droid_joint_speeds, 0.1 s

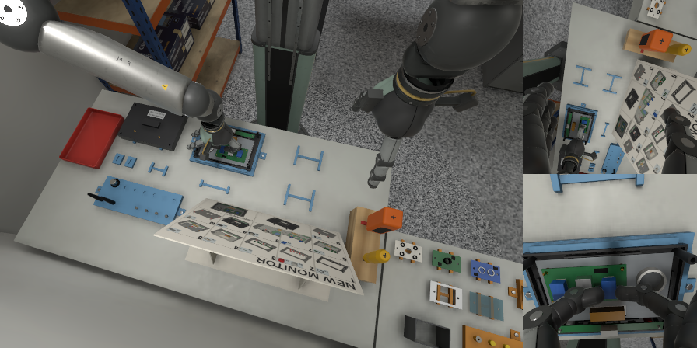R joints 73 20 -127 108 -52 -28 -97, 328 -97 38, 1 1 -100, 2 -100 -1, 10, tips 0 -15 128, 23 104 128, 0 13 129, -23 104 128. L joints 129 55 -123 136 -75 15 -2, 381 261 371, -1 1 -100, 98 19 -1, 126, tips 0 76 145, 23 -74 147, 0 -74 147, -23 -74 147. Torso joints 924. Base. Camera 642 134 789, -33 -11 -94, -27 96 -2

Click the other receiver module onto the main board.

[0.00, 0.00, 0.00, 0.00, 0.00, 0.00, 0.00, 1.00, 0.000, 0.000, 0.000, 0.000, 0.000, 0.000, 0.000, 0.000, 0.000, 0.000, 0.000, 0.000, 0.00, 0.00, 0.00, 0.00, 0.00, 0.00, 0.00, 0.00, 0.000, 0.000, 0.000, 0.000, 0.000, 0.000, 0.000, 0.000, 0.000, 0.000, 0.000, 0.000, 0.000, 0.000, 0.000, 0.00]
